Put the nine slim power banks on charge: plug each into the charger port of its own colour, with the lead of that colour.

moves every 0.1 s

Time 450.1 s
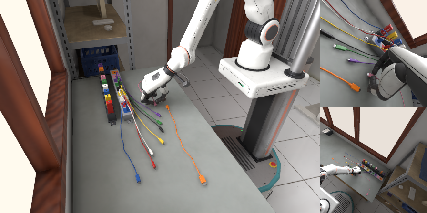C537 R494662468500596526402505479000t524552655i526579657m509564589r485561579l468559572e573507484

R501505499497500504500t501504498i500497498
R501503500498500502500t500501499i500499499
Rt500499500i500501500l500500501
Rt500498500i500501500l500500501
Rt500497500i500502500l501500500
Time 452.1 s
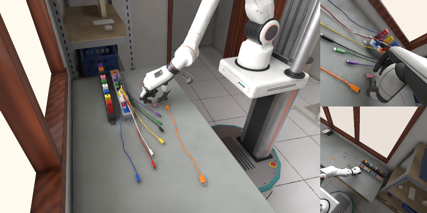C537 R494658467492598517403496475011t524543654i525590657m509561605r486557594l469555584e576505487

R501484505494495501500
R500486506495495501500
R501489507496495501500
R501490506496495501500
R500491506496495501500
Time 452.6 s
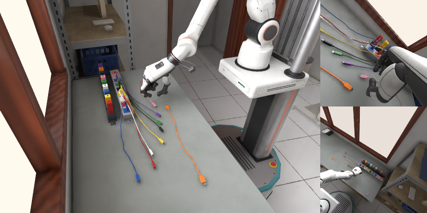C537 R494652470488599508406492466012t524543654i525590657m509561605r486557594l469555584e581501494

R500492506497495500500
R500491506497495500500
R501492506497496499500
R501492506497496499500
R500492505497496499500
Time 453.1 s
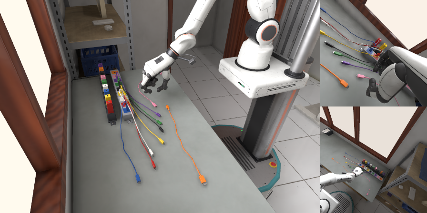C537 R494647472488599501409490459012t524543654i525590657m509561605r486557594l469555584e584499498

R500491505497496498500
R501492505498496497500
R500492506498495497500
R500491506498495498500
R500490506498495498500
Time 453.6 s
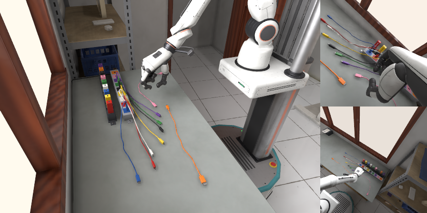C537 R494643475492600496413492452012t524543654i525590657m509561605r486557594l469555584e586498502

R501490506497495497500
R500490507497494495500
R500488508496492495500
R500486509495491494500
R500485510495490492500
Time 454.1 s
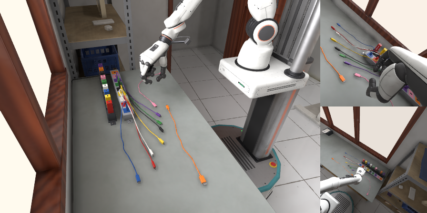C537 R494637478501599489419494441012t524543654i525590657m509561605r486557594l469555584e586498506

R500486510495490491500
R500488509496491492500
R500493505498494495500
R501497501499498498500
R501499500
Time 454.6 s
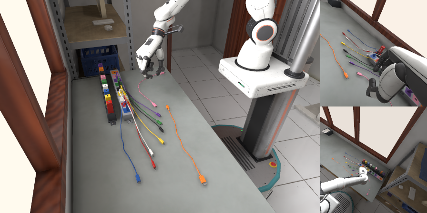C537 R495632481513598485427499432012t524543654i525590657m509561605r486557594l469555584e582500509

hold
hold
R501499502500498499500
R503499505500495499500
R504499511501490499500
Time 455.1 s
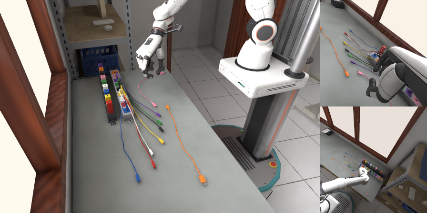C537 R496632483515598486431500428012t524543654i525590657m509561605r486557594l469555584e581500509

R505498516502486499500
R506498520502483498500
R507498521502482498500
R507499520502483498500
R508499520502483498500
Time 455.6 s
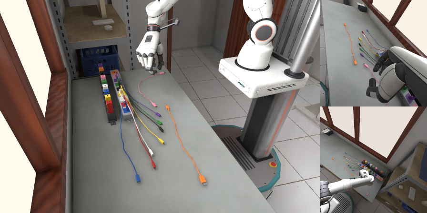C537 R499631494521598495456504410012t524543654i525590657m509561605r486557594l469555584e576504513

R507498519502483497500
R507498519503483497500
R507498520503483498500
R507498519502482498500
R507498519502483497500
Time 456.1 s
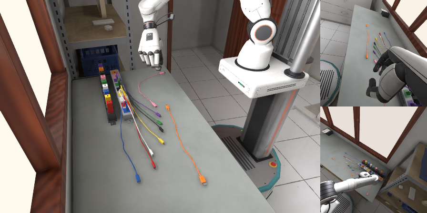C537 R503630505524597506488509401012t524543654i525590657m509561605r486557594l469555584e570507516

R508499519503483497500
R507499519503483498500
R507500519502483498500
R505503519502483498500
R503507520503483498500
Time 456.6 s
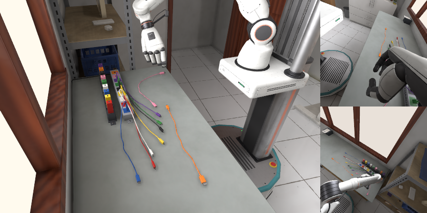C537 R506631517523596517520513403012t524543654i525590657m509561605r486557594l469555584e565511517

R500511521503482497500
R499515522503482497500
R497519523503483498500
R495522524502483498500
R493526527502484498500
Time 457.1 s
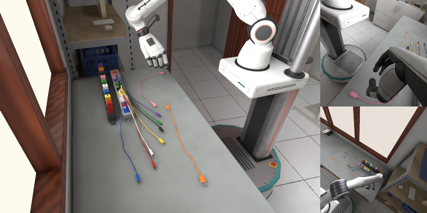C537 R503641530520594528551514415012t524543654i525590657m509561605r486557594l469555584e555521519

R492529530503485498500
R490531531502489499500
R489530529501493500500
R492522521501497501500
R496512511
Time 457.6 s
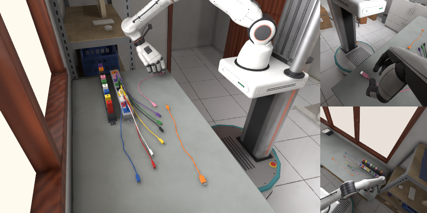C537 R498656545518593532563514424012t524543654i525590657m509561605r486557594l469555584e545536524

R498504503
hold
hold
hold
R501499500
R502499500
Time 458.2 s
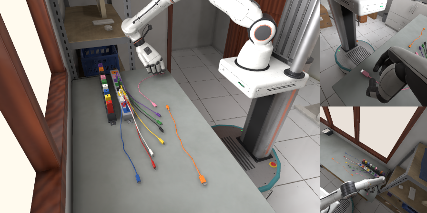C537 R498656545517593533563515424012t524543654i525590657m509561605r486557594l469555584e545536524

R506500502500503501500
R510502505501506501500
R516507508501509500500
R519512508500510500500
R513512505
